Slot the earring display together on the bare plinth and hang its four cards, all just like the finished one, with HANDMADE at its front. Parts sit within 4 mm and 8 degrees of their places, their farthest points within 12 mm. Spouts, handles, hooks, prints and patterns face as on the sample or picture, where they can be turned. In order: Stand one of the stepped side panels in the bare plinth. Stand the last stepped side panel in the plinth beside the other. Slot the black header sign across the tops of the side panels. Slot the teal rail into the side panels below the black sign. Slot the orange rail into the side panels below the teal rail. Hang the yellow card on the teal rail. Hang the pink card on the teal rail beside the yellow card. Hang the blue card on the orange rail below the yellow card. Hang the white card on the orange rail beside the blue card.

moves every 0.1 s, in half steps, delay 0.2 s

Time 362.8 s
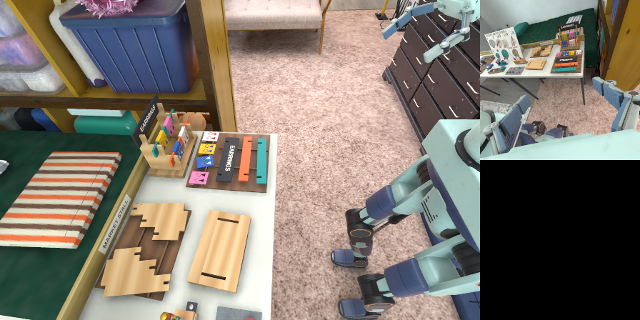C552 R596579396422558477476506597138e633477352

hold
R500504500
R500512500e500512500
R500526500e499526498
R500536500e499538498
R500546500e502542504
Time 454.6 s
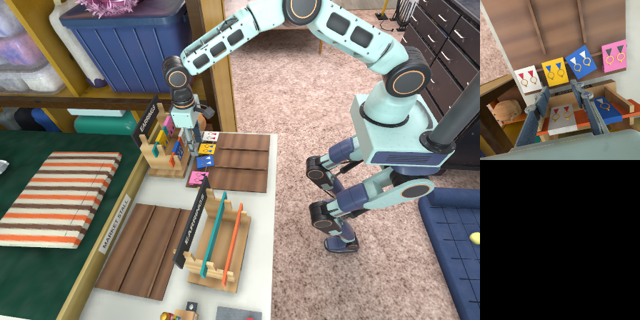C552 R450655391498600501488501401052e532558415

hold
R500500500500500500493
hold
hold
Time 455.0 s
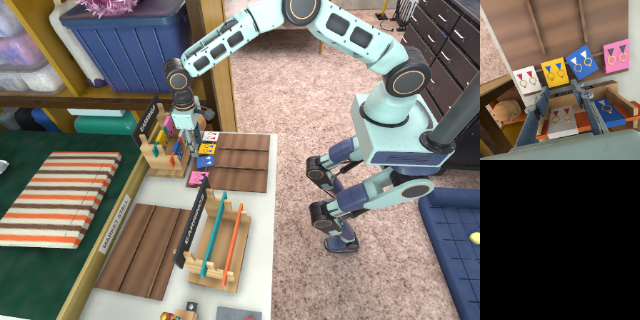C552 R450655391498600501488501401050e532558415

hold
R500498500
R500492500
R500486500
R499484498
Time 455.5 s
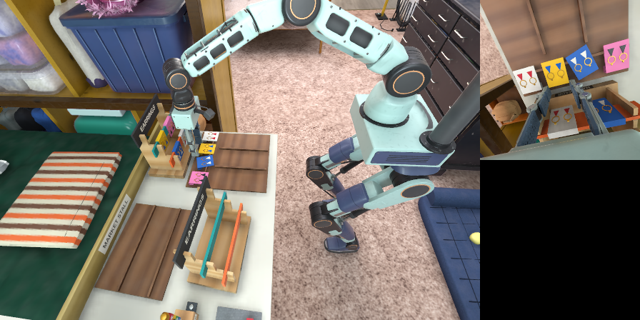C552 R450655391498600501488501401047e532558415

R499484498
R500488500
R500492500
hold
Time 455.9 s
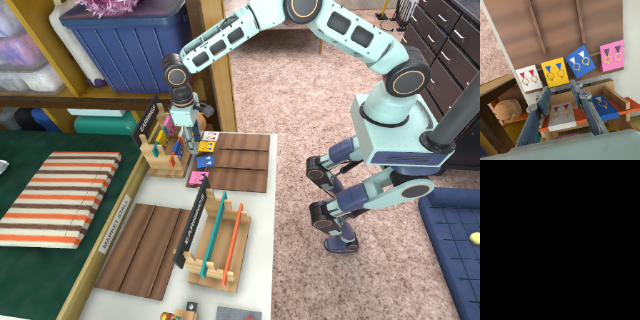C552 R450652391498600501488501401047e533557414

hold
hold
R515482494502502508500
R530462484502502517500
R543442470504500525500
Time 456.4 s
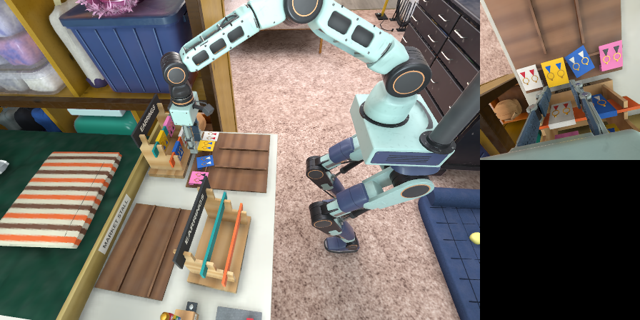C552 R451651391497600501488501401047e535554414

R551438459506502528500
R555436446508502532500e592406469
R555440437506502533500
R550448428505502531500
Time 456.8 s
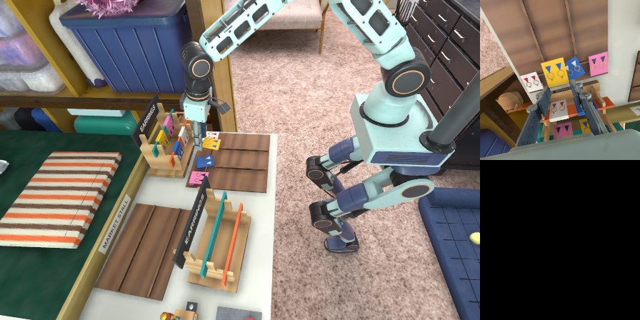C552 R462637382474596506486502401047e553532410

R547452423506502533500
R545456419506502533500
R543458416506502533500
R540462413506502533500
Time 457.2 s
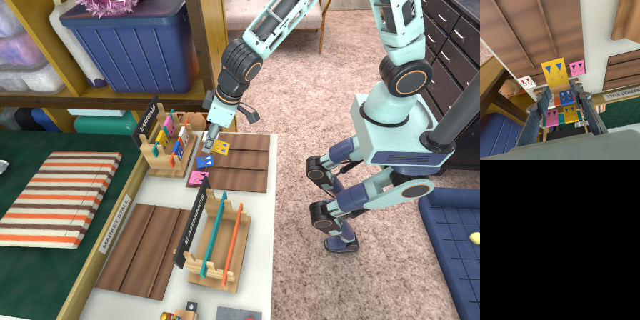C552 R471627368453588510484503401047e571520398

R538464410506502533500
R535468409506502533500
R532472408506502533500
R531476406504502534500
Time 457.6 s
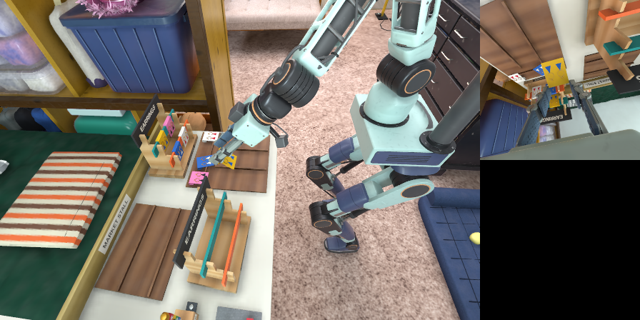C552 R481618346431570515483504402047e579518387

R528478404504502534500
R525480398505500536500e475534432
R521484398505500536500
R516490398504500534500
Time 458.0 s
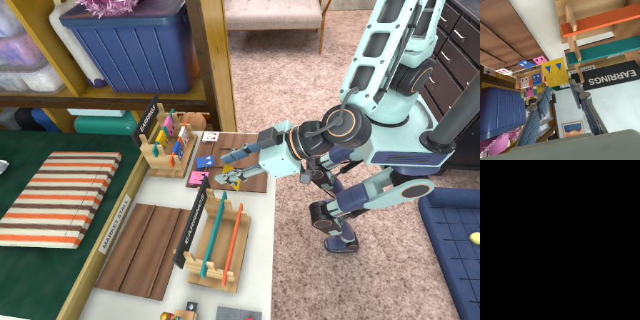C552 R487613328417553518481503402047e577523374

R510498400504500534500
R497510406507500535500
R482520412507500535500
R470532430505500531500
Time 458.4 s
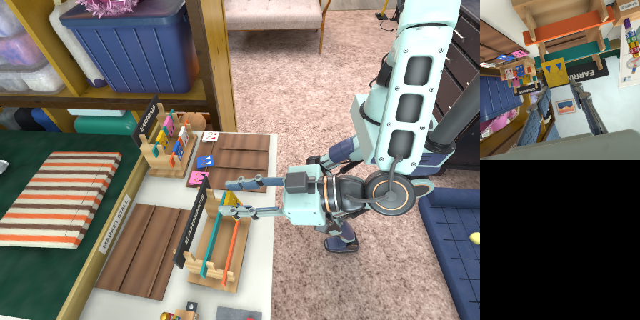C552 R490612306406529520480502402047e572537354

R463538456502500526500
R468536478503498519500
R479526495503498510500
R489514501
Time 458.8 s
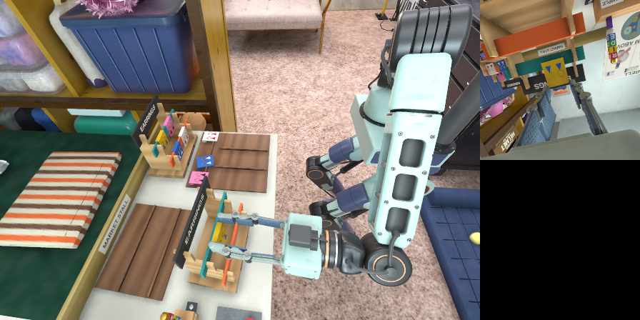C552 R483619291402506521479501402047e569555339

hold
hold
hold
hold
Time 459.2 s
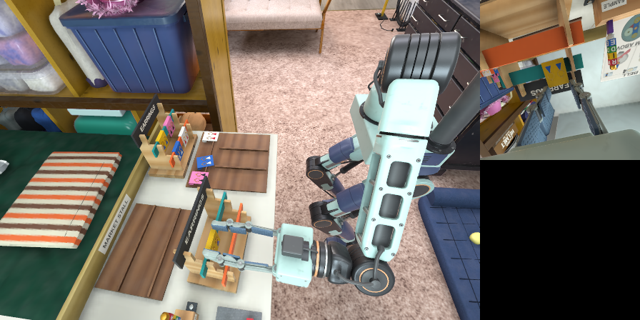C552 R482621291402505520480501402047e568557338

hold
R498502501
R495504503
R493506504498498501500
R495508503
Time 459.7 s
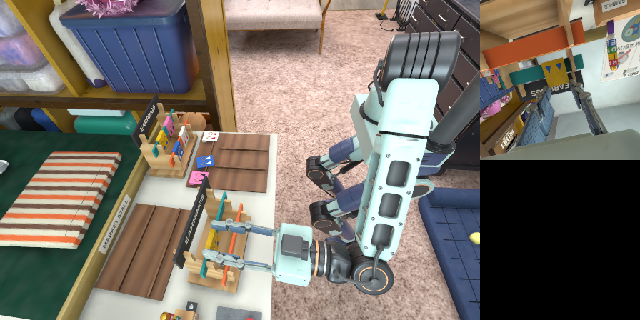C552 R481622292402505520480501402047e568557338

R496508502
R498510501
R500510500
R500510500
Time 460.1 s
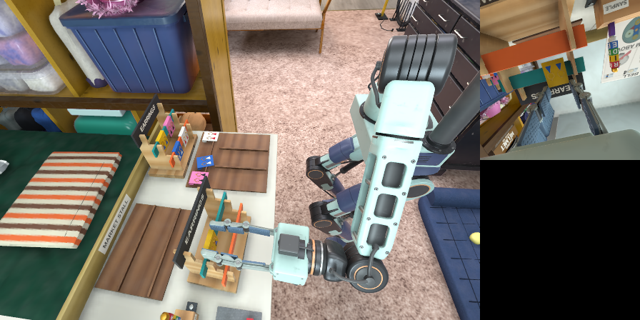C552 R481623292402505520480500402047e567558338

R500508500
R500508500
hold
hold
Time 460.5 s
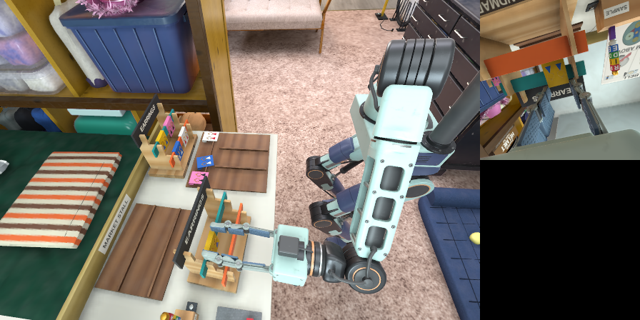C552 R481625292402505520480500402047e567559337

hold
R499500498
R499500498500500500505
R499500498
hold
